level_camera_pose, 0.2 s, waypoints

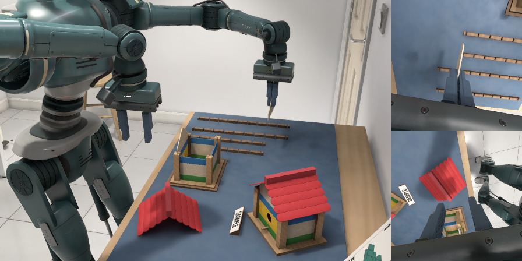R -131 430 860, 2 100 9, -97 0 23, 40. L 224 509 1235, 1 100 1, -95 0 33, 1. Base. Camera 1513, 0 44 90, 100 1 0
R467608465502600509403500523040 L556627559501600501405500533001 B500500500

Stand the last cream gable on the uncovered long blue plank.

L546627550500600500405500530000
